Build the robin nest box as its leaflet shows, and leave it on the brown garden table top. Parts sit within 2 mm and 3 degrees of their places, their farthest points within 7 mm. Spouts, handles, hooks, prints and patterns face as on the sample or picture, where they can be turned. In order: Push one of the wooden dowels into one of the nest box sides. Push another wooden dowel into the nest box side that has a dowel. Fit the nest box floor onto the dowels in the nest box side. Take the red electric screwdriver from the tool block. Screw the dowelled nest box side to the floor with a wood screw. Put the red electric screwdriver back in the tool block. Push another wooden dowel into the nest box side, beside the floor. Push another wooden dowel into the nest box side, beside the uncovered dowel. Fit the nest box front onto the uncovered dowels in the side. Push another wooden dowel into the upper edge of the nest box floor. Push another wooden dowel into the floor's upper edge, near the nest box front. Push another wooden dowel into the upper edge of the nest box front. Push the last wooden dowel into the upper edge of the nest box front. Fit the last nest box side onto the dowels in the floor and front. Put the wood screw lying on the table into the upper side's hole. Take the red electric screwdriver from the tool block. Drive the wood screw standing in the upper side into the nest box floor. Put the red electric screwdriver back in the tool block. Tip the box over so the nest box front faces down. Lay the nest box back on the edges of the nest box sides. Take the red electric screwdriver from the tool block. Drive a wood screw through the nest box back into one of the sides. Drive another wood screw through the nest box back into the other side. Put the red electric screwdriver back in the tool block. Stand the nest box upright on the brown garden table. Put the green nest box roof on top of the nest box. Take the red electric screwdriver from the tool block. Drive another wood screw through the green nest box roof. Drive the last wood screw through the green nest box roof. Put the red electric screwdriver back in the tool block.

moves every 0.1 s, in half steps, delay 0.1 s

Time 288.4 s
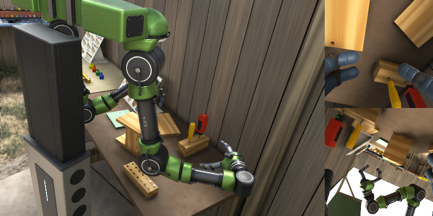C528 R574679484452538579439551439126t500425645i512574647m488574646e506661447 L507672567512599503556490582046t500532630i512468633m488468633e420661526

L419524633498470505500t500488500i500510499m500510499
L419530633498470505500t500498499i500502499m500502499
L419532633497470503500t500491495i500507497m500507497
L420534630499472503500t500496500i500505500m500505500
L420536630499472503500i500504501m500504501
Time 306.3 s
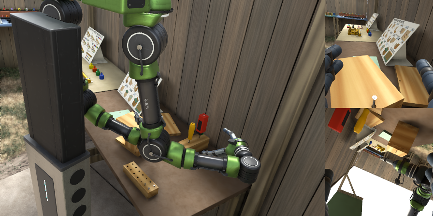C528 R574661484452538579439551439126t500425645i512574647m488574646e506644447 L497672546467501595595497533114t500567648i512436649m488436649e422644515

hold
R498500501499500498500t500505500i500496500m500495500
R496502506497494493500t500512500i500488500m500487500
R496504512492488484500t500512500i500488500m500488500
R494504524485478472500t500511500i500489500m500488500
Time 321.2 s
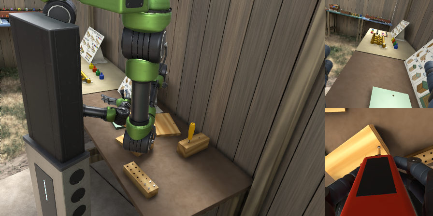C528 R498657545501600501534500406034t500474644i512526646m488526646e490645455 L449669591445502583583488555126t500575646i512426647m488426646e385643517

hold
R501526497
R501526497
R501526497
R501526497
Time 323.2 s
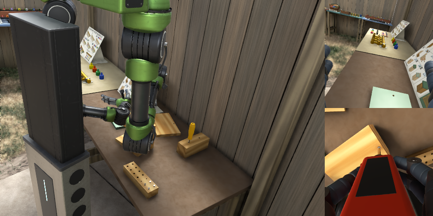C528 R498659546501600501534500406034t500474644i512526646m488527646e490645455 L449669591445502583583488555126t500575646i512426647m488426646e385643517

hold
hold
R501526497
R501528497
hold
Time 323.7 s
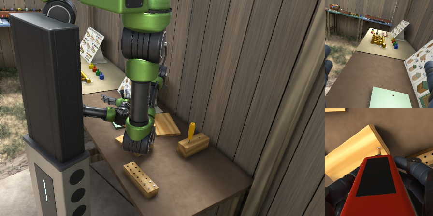C528 R498659545501600501534501406034t500474644i512526646m488527646e490645454 L449669591445502583583488555126t500575646i512426647m488426646e385643517

hold
hold
R501528497
hold
hold
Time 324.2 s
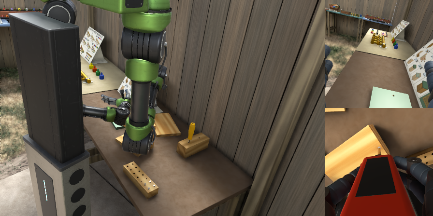C528 R498660545502600501534501406034t500474644i512526646m488527646e490645454 L449669591445502583583488555126t500575646i512426647m488426646e385643517

hold
hold
hold
R501528497
hold
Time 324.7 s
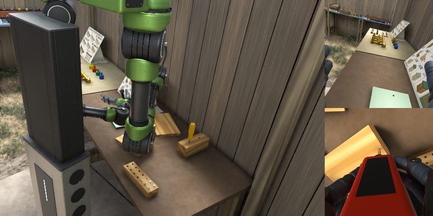C528 R498660545502600501534501406034t500474644i512526646m488527646e490645454 L449669591445502583583488555126t500575646i512426647m488426646e385643517

hold
hold
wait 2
R504506499498506501500
R504482499496508501500
R509456501
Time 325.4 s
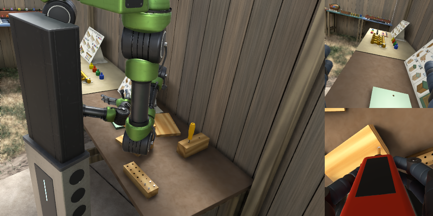C528 R498660545502600501534500406035t500474644i512526646m488526646e490645454 L449669591445502583583488555126t500575646i512426647m488426646e385643517

R517434504
R538438509499502498500
R560462515499498498500
R591486518501494502500
R617502525502488506500
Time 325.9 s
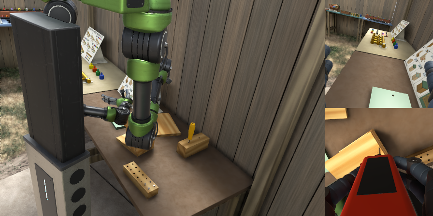C528 R504652547502600500532499405035t500474644i512526646m488526646e492645461 L449669591445502583583488555126t500575646i512426647m488426646e385643517

R636506528504484511500
R644508532506482515500
R644512534506480515500
R645518535506480510500
R642526534504482505500
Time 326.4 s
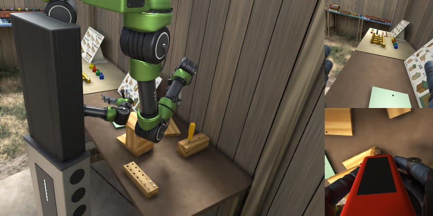C528 R529654554493600502542504409035t500474644i512526646m488526646e501642472 L449669592445502583583488555126t500575646i512426647m488426646e385643517

R640534533502482499500
R638540529500484496500
R637546526499484492500
R635550520498482490500
R631554515497482488500
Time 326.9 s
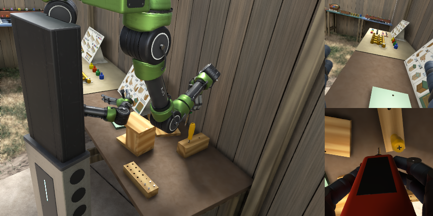C528 R557661561493600501552505415035t500474644i512526646m488526646e515636482 L449669591445502584583488555126t500575646i512426647m488426646e385643517

R614556507497484488500
R591558501496486491500
R556558500
R527552498
R508536499500498496500
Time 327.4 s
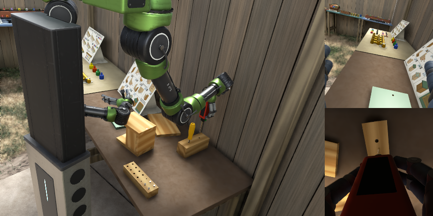C528 R576674563499600499560500420035t500474644i512526646m488526646e527629489 L449669591445502584583488555126t500575646i512426647m488426646e385643517

hold
hold
hold
hold
hold
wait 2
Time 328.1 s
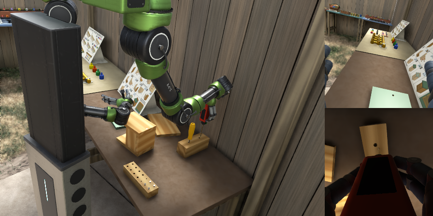C528 R577677563500600499561499420035t500474644i512526646m488526646e526629488 L449669591445502583583488555126t500575646i512426647m488426646e385643517

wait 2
R495502504
R495506509502498499500
R494512511
R494514511502496499500
R495518509502498499500
R495518504
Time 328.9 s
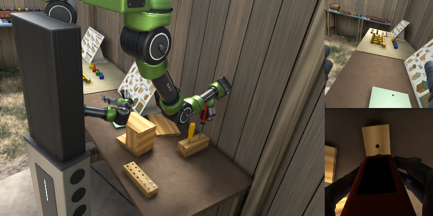C528 R576679565500600500561500421035t500474644i512526646m488526646e526629489 L449669591445502583583488555126t500575646i512426647m488426646e385643517

R498520501
R497522499
R497528499
R497536499
R497546497
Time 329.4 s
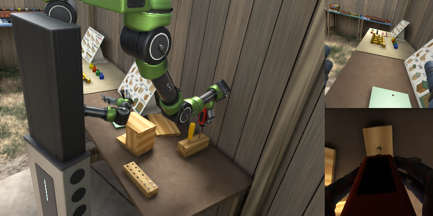C528 R576683566500600500562500421035t500474644i512526646m488526646e526629489 L449669591445502583583488555126t500575646i512426647m488426646e385643517

R499552496
R499548496
R497542497
R497530499
R497522499
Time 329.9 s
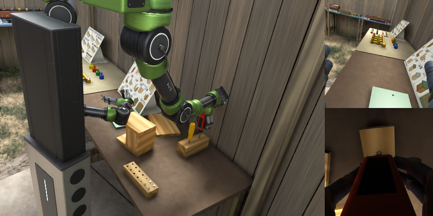C528 R576693565500600500562500421035t500474644i512526646m488526646e526629489 L449669591445502583583488555126t500575646i512426647m488426646e385643517

hold
hold
hold
hold
R497498499t500533485i500473490m500473491
Rt500512497i500490498m500490498
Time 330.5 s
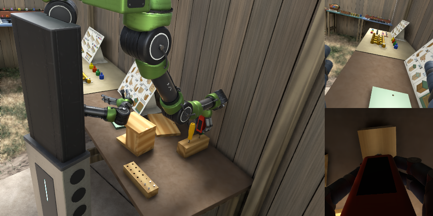C528 R576696566500600501562500421035t500474644i512526646m488526646e527629489 L449669591445502583583488555126t500575646i512426647m488426646e385643517

Rt500499500i500501500m500501500
Rt500498500i500502500m500502500
Rt500498500i500503500m500503500
Rt500497500i500503500m500503500
Rt500493500i500506500m500506500
